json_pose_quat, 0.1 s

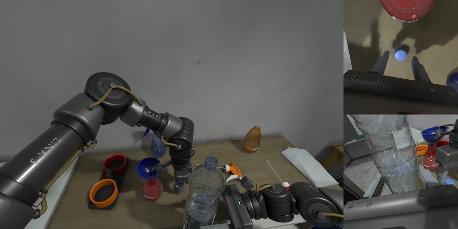R 337 -60 152, -13 97 -20, 99 13 -1, 77. L 491 11 40, 0 0 -100, 98 20 0, 54. Camera 130 8 628, 83 8 -56, 10 -100 0
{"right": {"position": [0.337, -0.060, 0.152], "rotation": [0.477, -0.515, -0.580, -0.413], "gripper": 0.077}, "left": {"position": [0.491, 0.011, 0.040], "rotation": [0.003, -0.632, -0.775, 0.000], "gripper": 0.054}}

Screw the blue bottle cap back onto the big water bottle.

{"right": {"position": [0.337, -0.061, 0.154], "rotation": [0.479, -0.513, -0.578, -0.415], "gripper": 0.071}, "left": {"position": [0.491, 0.010, 0.020], "rotation": [0.002, -0.632, -0.775, 0.000]}}
